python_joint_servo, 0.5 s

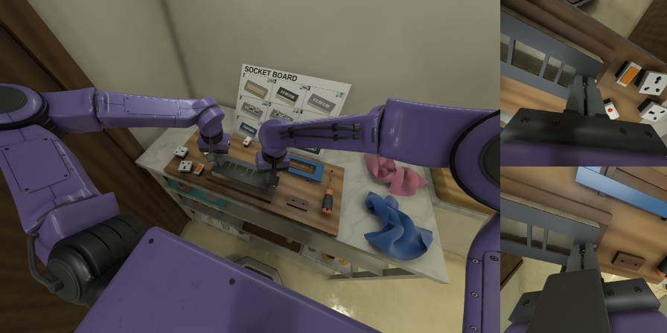R joints 134 -12 47 91 -16 -61 52, 424 79 82, 0 0 -100, 47 -88 0, 8. L joints 137 62 37 122 78 85 -140, 424 277 83, 0 0 -100, -28 96 0, 8. Torso joints 740. Base. Head 22 55. Camera 118 27 585, 53 21 -82, 37 -93 0
right.servo_j([2.337, -0.203, 0.822, 1.594, -0.287, -1.070, 0.915])
right.gripper.move(0.008)
left.servo_j([2.399, 1.090, 0.639, 2.135, 1.354, 1.491, -2.449])
left.gripper.move(0.008)
torso.move(0.740)
base.move(0.000, 0.000, 0.000)
head.move(0.383, 0.960)

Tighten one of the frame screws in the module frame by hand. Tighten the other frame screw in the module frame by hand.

right.servo_j([2.279, -0.156, 0.876, 1.588, -0.381, -1.122, 0.675])
right.gripper.move(0.023)
left.servo_j([2.379, 1.098, 0.660, 2.133, 1.343, 1.501, -2.131])
left.gripper.move(0.023)
